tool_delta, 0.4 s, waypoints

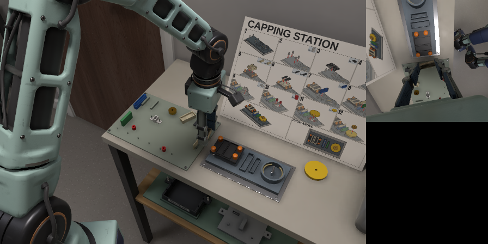R 21 692 589, -1 100 1, -41 0 -91, 47. Base. Camera 775, -5 74 67, 100 6 0

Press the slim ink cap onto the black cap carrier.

R548501507500501515490 B500500500
